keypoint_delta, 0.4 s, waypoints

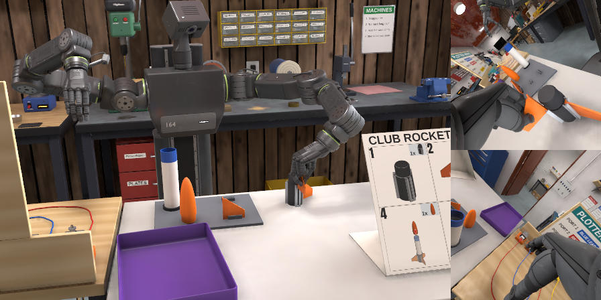R -380 246 1188, 0 100 0, 22 0 -98, 81, tips 13 -10 103, 18 89 104, 3 90 105, -11 90 102, -24 88 86. L 191 447 1158, -11 99 -5, 99 11 8, 0, tips 13 -34 104, 20 -44 105, 5 -42 105, -9 -36 47, -18 -35 42. Base. Camera 533, -1 29 96, 100 3 0

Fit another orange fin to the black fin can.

R500500500t500500500i500500500m500500500r500500500 L504552502504500500496499496t502465477i495518490m498521485r500500500l501500500 B500500500
